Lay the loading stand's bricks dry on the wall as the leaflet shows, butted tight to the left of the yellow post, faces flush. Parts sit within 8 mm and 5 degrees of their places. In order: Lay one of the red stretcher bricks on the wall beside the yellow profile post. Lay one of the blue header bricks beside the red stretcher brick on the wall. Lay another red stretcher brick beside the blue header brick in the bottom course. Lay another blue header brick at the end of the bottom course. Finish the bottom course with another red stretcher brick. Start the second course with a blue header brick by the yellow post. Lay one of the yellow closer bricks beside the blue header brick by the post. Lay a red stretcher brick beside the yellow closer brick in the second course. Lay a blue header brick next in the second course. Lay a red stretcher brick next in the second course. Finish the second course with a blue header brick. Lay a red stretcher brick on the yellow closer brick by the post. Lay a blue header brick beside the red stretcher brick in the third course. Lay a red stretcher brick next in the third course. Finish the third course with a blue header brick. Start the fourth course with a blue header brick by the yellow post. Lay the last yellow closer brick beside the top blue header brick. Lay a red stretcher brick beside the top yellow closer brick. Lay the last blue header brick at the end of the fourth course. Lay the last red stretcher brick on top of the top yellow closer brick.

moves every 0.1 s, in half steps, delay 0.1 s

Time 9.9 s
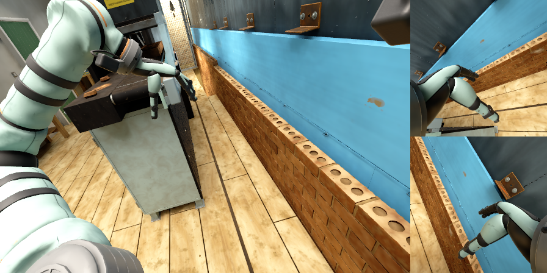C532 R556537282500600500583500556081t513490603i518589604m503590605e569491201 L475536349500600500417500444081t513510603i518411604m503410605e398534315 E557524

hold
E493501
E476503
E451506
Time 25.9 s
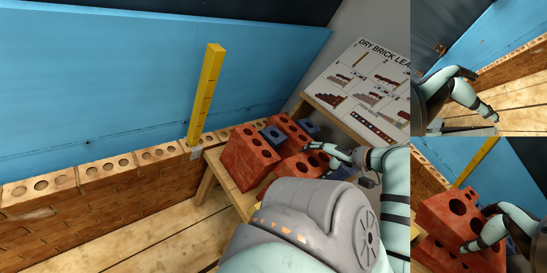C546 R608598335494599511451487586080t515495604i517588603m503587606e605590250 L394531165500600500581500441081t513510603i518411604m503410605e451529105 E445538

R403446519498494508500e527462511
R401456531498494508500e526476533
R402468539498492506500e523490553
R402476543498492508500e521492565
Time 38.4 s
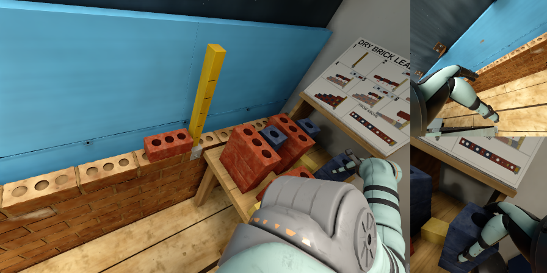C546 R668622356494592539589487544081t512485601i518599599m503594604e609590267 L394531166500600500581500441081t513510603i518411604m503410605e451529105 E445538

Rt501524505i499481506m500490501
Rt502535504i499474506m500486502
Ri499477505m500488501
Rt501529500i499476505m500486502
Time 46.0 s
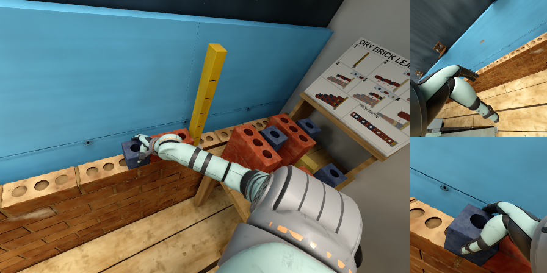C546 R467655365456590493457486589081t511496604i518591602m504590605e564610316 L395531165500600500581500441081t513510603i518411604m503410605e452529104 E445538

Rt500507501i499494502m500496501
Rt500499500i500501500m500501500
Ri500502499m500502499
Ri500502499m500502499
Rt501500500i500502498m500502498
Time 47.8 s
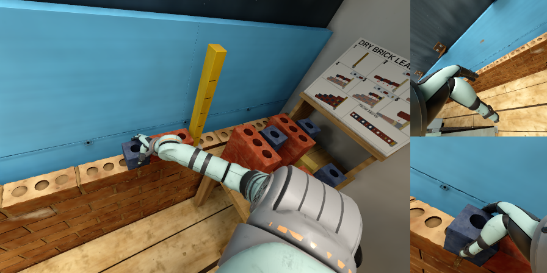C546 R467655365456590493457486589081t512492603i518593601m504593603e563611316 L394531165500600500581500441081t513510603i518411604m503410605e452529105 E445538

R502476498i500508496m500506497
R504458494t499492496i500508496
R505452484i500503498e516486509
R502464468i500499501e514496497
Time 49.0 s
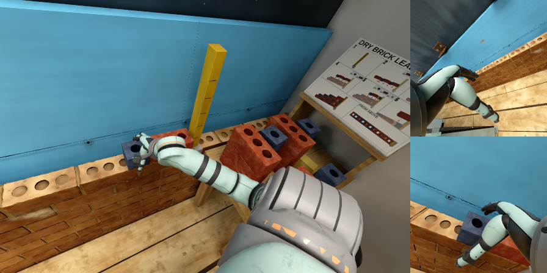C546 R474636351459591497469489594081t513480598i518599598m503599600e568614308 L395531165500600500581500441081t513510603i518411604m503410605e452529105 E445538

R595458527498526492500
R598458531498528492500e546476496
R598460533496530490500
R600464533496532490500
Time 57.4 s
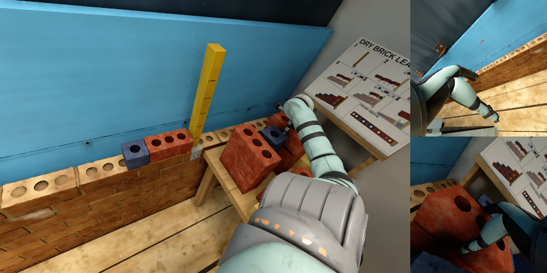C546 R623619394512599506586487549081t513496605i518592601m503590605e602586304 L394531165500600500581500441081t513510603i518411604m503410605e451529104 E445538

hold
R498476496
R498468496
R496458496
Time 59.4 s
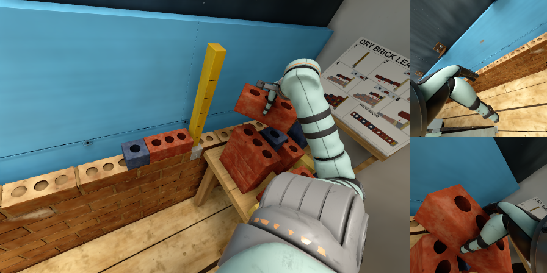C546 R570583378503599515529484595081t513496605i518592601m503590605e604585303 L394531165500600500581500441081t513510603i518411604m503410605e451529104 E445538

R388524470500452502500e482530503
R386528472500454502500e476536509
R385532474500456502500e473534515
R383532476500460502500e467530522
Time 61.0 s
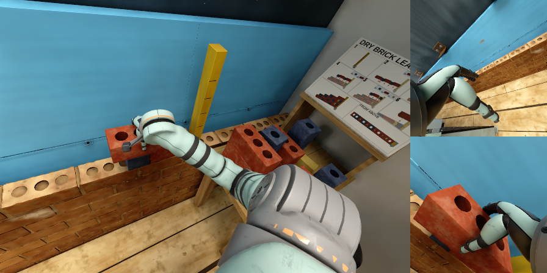C546 R471622354493599513451485586081t513496605i518592601m503590605e555612316 L395531165500600500581500441081t513510603i518411604m503410605e452529104 E445538

R380508460
R384506460
R390506460
R408506469
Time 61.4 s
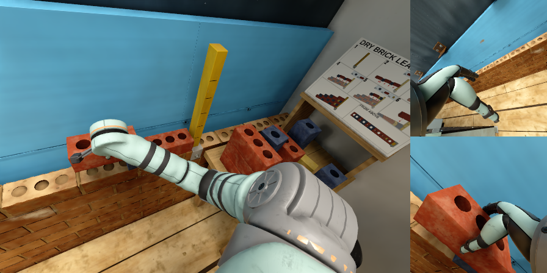C546 R446628346493599513451486586081t513496605i518592601m503590605e533615314 L395531165500600500581500441081t513510603i518411604m503410605e453529104 E445538

R429510480502498504500
R456522492
R478536501e493492510
R494542504
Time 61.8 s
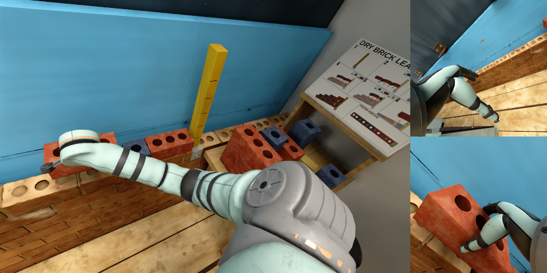C546 R433636344493599513451485586081t514496605i518592601m503590605e521613312 L395531165500600500581500441081t513510603i518411604m503410605e453529104 E445538

R502542506
R504532502
R504520498
R502508496
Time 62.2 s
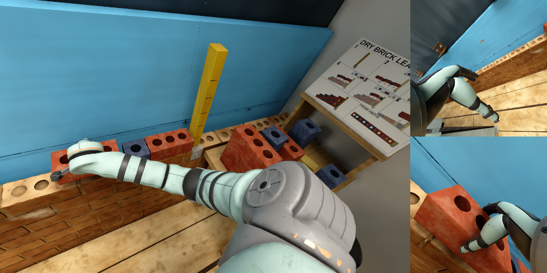C546 R433648345492599513451485586081t514496605i518592601m503590605e523613313 L395531165500600500581500441081t513510603i518411604m503410605e453529104 E445538

R502500496
hold
hold
hold
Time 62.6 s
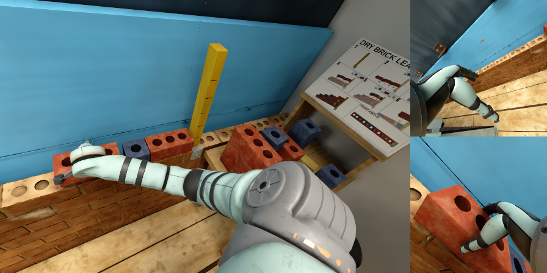C546 R433651345492599513451485586081t514496605i518592601m503590605e524613313 L395531165500600500581500441081t513510603i518411604m503410605e453529104 E445538

R506488500
R512492501502498500500
R516494503
R514494505502498500500
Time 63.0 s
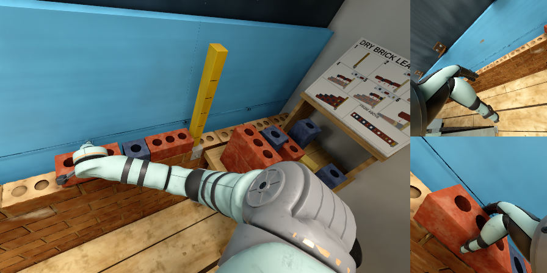C546 R435652346492599514450484585081t514496605i518592601m503590605e525613313 L395531165500600500581500441081t513510603i518411604m503410605e453529104 E445538

R510494503
R508492500
R506490498
R502500498t500527501i499485504m500489501
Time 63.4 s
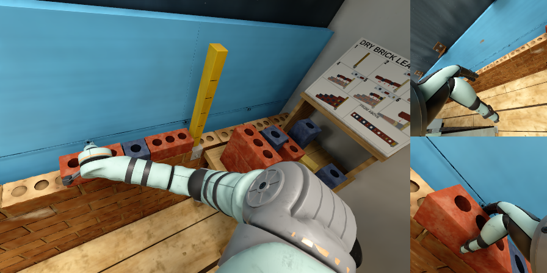C546 R436654347492599514450484585081t514496605i518592601m503590605e527614314 L395531165500600500581500441081t513510603i518411604m503410605e453529104 E445538

Rt500509502i500495502m500496501
Rt501500500i500501500m500501500
Rt500499500i500501499m500501499
Rt500499500i500501499m500502499
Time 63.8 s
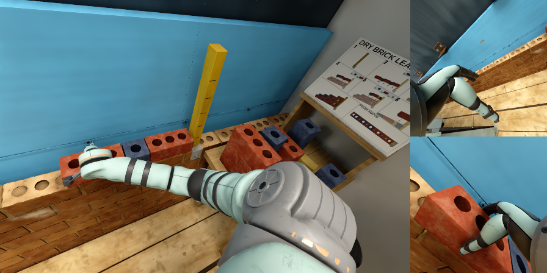C546 R436655347492599514450483585081t514494604i517594600m503592605e526614314 L395531165500600500581500441081t513510603i518411604m503410605e453529105 E445538

Rt500499500i500502498m500502498
Rt500498500i500502498m500502498
Ri500502498m500502498
Ri500501499
Ri500499501m500500501
Rt501500500i500497503m500499501
Ri500495503
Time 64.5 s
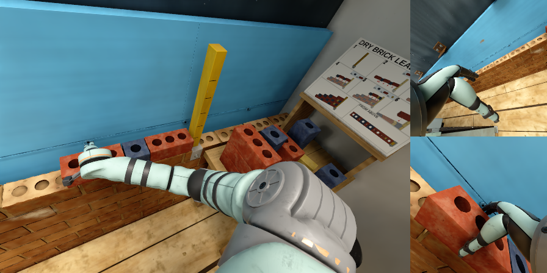C546 R436654347492599514450484585081t513491604i518597598m503595602e526614314 L395531165500600500581500441081t513510603i518411604m503410605e452529105 E445538

Rt501501500i500495503
Rt500501500i500495502
Ri500495502
R504496500t499497499i500499500m500503498
R504488500t499488495i500506497m500505497
R506476500t498488494i500508495e504494510
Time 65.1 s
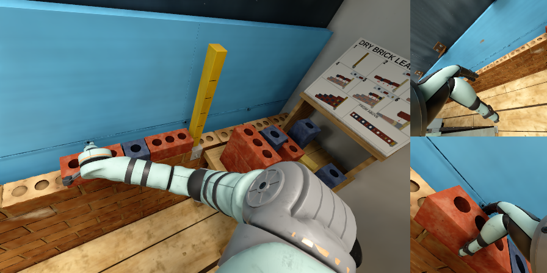C546 R436654347492599514450484585081t514491604i518594600m503595603e526614314 L395531165500600500581500441081t513510603i518411604m503410605e452529105 E445538

R516458503i500509495m501503498
R532448506i500503499
R557448509500504502500t500498499i500499501
R581452514500508502500i500496503
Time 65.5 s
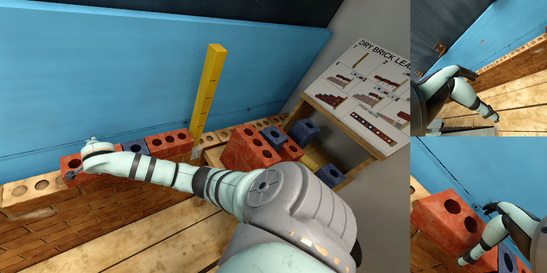C546 R440647348492599514450484585081t512480598i518603595m504599600e530613316 L395531165500600500581500441081t513510603i518411604m503410605e453529105 E445538

R595462517500512504500
R601470519502516504500e580502494
R603474519502520504500e578498490
R603474517500520504500e575498484
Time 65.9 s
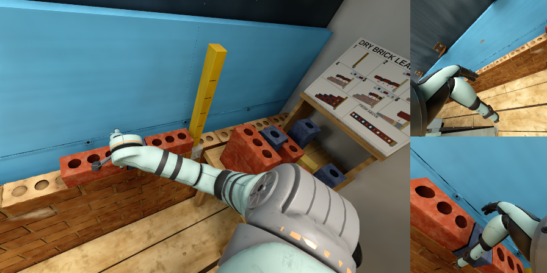C546 R459638352490598516457482589081t512479598i518600598m504600599e546614316 L395531165500600500581500441081t513510603i518411604m503410605e452529105 E445538

R605474517500522504500e573496478
R605472519502524504500e569494477
R603472519502524504500e567492473
R603472519502526504500e563490471
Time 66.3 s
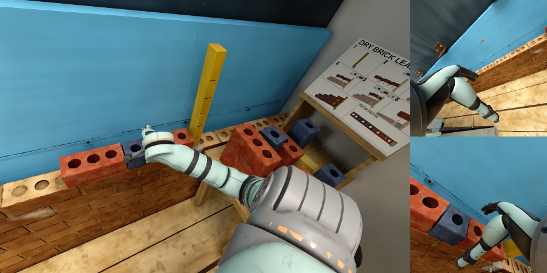C546 R481633357489598518473480594081t512479598i518599598m504600599e563613312 L395531165500600500581500441081t513510603i518411604m503410605e452529105 E445538

R601470519502528506500e559488469
R601470519502528506500e556488467
R603470521502528506500e552488465
R603470521502530506500e548486466
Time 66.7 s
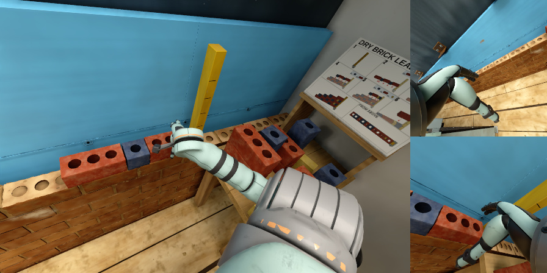C546 R503626363488597521493478597081t512479598i518599598m504600599e578610306 L394531165500600500581500441081t513510603i518411604m503410605e452529105 E445538

R601470521502530506500
R601470521502530508500
R601470523502532508500
R601468523504532506500e529488475
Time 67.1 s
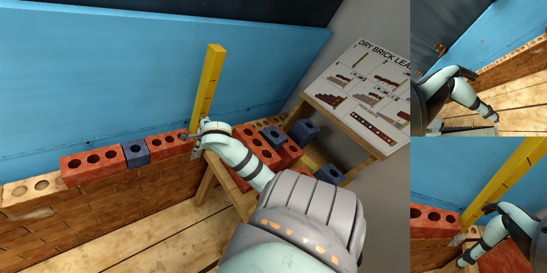C546 R524620368487596525515477596081t512479598i518599598m504600599e588607299 L394531165500600500581500441081t513510603i518411604m503410605e452529105 E445538

R601468523504532506500e527484477
R601468523502530506500e521488479
R601468521502530506500e519488483
R601470521502532506500e517488487
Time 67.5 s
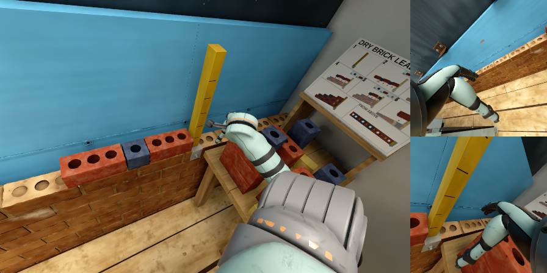C546 R546613375488595529538477590081t512479598i518599598m504600599e594604294 L394531165500600500581500441081t513510603i518411604m503410605e452529105 E445538

R601470523502532508500
R603474523502530508500
R603478523502528506500
R603482523504528506500
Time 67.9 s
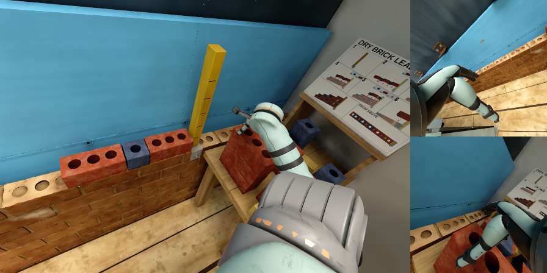C546 R568607381489594532559480579081t512479598i518599598m504600599e598601291 L394532166500600500581500441081t513510603i518411604m503410605e452529105 E445538

R605486525504528506500
R605490525502528504500e514482507
R603496523502526504500
R603500523502524506500
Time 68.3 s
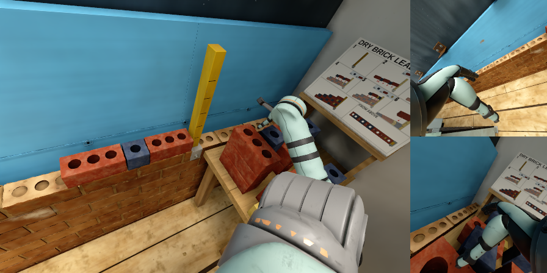C546 R590604387492593536574482565081t512479598i518599598m504600599e600598292 L394531165500600500581500441081t513510603i518411604m503410605e452529105 E445538

R605504525502524506500
R605506525502522504500
R603506523502520502500
R603504523502520502500
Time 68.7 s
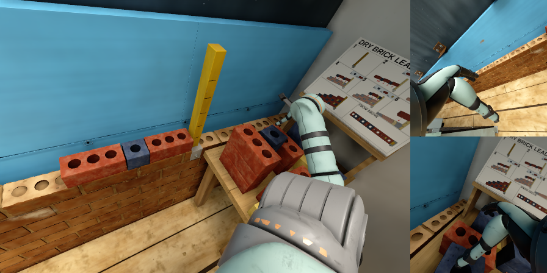C546 R612605394493592538585485551081t512479598i518599598m504600599e602594295 L394531165500600500581500441081t513510603i518411604m503410605e451529105 E445538

R603504523502518502500
R599506523502514502500
R587506520
R571508516502504500500
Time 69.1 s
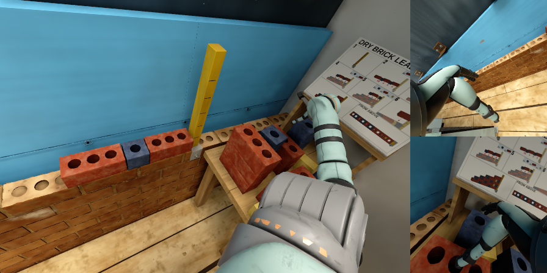C546 R634607401495592539591488540081t512479598i518599598m504600599e603587303 L394531166500600500581500441081t513510603i518411604m503410605e451529105 E445538

R547508510
R526508503
R512506499
hold
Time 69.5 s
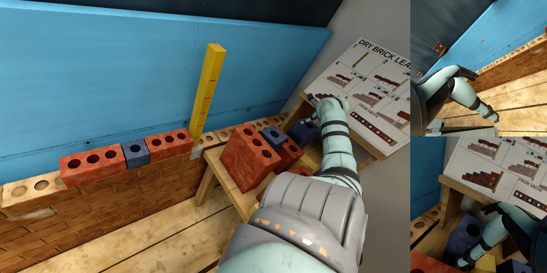C546 R645609404495592539591488539081t512479598i518599598m504600599e603583307 L394531165500600500581500441081t513510603i518411604m503410605e451529105 E445538

hold
hold
R506504500
R510514501
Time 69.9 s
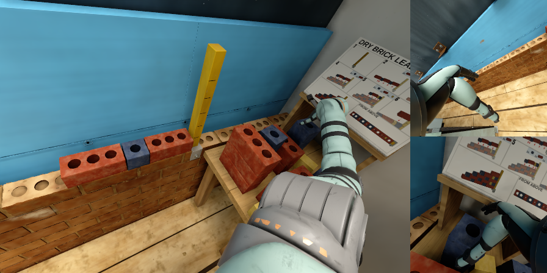C546 R646610404496592539591488539081t512479598i518599598m504600599e603583307 L394531166500600500581500441081t513510603i518411604m503410605e451529105 E445538

R510524503502500498500
R508532502
R506538500
R502538498
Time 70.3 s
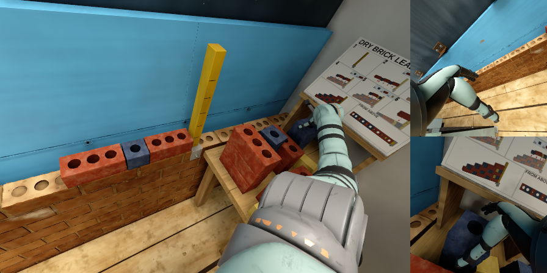C546 R647616405497592540591486538081t512479598i518599598m504600599e602584308 L394531166500600500581500441081t513510603i518411604m503410605e451529105 E445538

R500528498
R500516498
hold
hold
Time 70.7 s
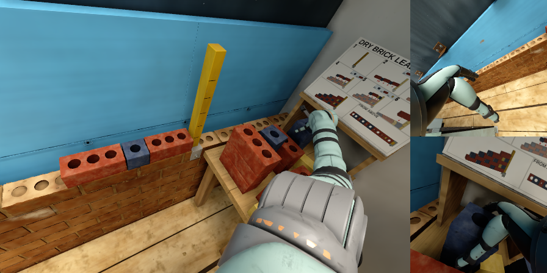C546 R647622405497592540591486538081t512479598i518600598m504600599e600586309 L394531165500600500581500441081t513510603i518411604m503410605e451529105 E445538

R502498498t500502501m500497502
Rt500505502m500495503
hold
Rm500495503
Rt500502501m500495503
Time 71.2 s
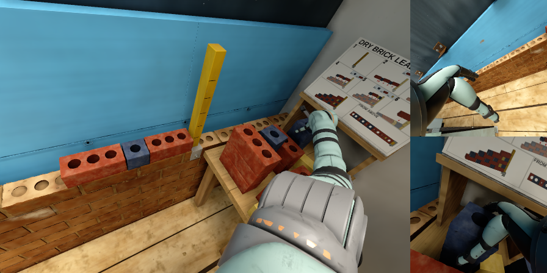C546 R647622405497592540591486538081t512482599i518600598m504596602e600586309 L394531166500600500581500441081t513510603i518411604m503410605e451529105 E445538

Rm499500500
R500498498t500501501m500501499
Rt500502501
hold
Rt500502502
hold
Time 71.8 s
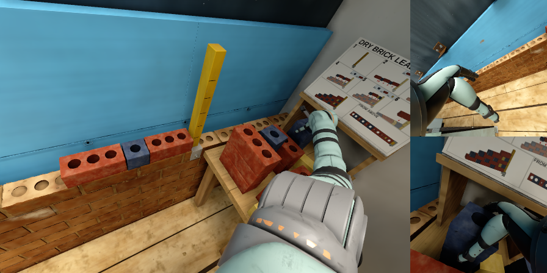C546 R647622405497592540591486538081t512486601i518600598m504596602e600586309 L394531166500600500581500441081t513510603i518411604m503410605e451529105 E445538

Rt500504502
Rt500507502
hold
hold
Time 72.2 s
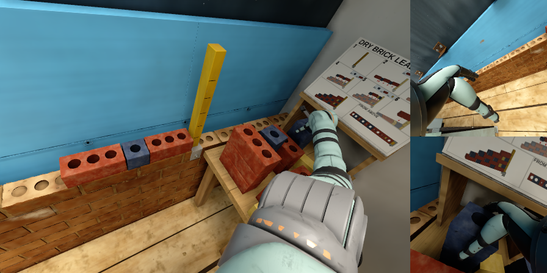C546 R647622405497592540591486538081t512490603i518600598m504596602e600586309 L394531166500600500581500441081t513510603i518411604m503410605e451529105 E445538

Rt500503501i499495503m500497501
Rt501518503i499485506m500491502
Rt501534502i499476507m500486502
Rt502537500i499474506m500485502
hold
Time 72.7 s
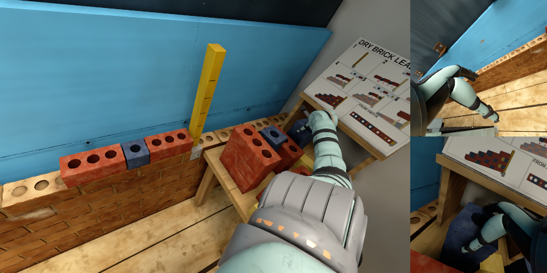C546 R647622405497591540591486538081t513498605i518596600m504593603e601586309 L394531166500600500581500441081t513510603i518411604m503410605e451529105 E445538

R500502498t501533499m500485501
hold
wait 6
R500490498
R496476498
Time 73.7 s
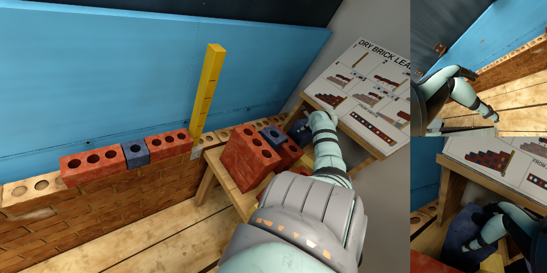C546 R647622405497591540591486539081t513499605i518595600m504593603e601586309 L394531166500600500581500441081t513510603i518411604m503410605e451529105 E445538

R484454497e513490489
R466430492
R439412483500494500500
R417412476500488500500
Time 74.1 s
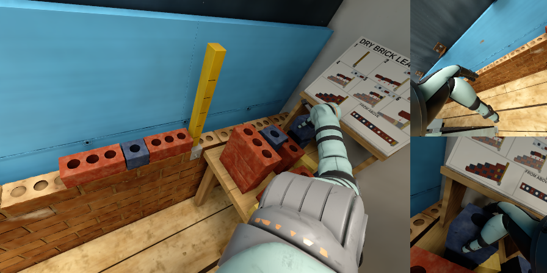C546 R642613403497592540591487539081t511498605i518595600m503592603e602585305 L394531165500600500581500441081t513510603i518411604m503410605e451529104 E445538

R401424473498482500500
R392438471496474498500
R386450470496468498500
R382458466496466498500
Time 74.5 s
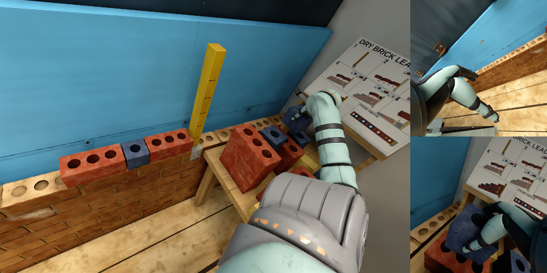C546 R620600396492592537584486553081t511498605i518594600m503592603e604588298 L394531165500600500581500441081t513510603i518411604m503410605e451529105 E445538

R382466464494462498500e509498478
R380474466494458496500e509494482
R378480468494456496500t503534499i499480505m501485502e505496490
R378486468494456496500e504496498
